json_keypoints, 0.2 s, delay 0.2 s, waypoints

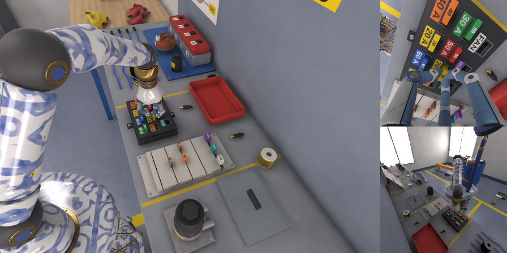R 356 382 60, 2 0 -100, 97 25 2, 3, tips 0 -10 144, 5 8 143, -4 8 142. Camera 384 -188 677, 13 62 -77, 99 -14 5
{"arm": {"points": [353.0, 381.2, 179.8, 344.9, 378.7, 59.6, 366.9, 384.3, 60.2], "thumb": [0.0, -10.4, 144.3], "index": [4.9, 7.6, 142.9], "middle": [-4.1, 7.5, 142.5]}}

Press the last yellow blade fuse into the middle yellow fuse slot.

{"arm": {"points": [354.5, 381.9, 163.1, 320.5, 372.3, 42.8, 390.8, 389.6, 43.3], "thumb": [0.0, 28.2, 109.2], "index": [-32.1, -19.0, 91.3], "middle": [33.0, -19.5, 90.1]}}
